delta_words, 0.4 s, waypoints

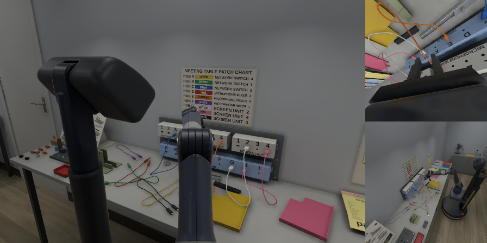R 125 438 958, 40 85 33, -63 -1 78, 28. Base. Camera 640, 0 29 96, 100 1 0

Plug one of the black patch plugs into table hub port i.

R left 50 down 20 near 60 cw 24 B500499500
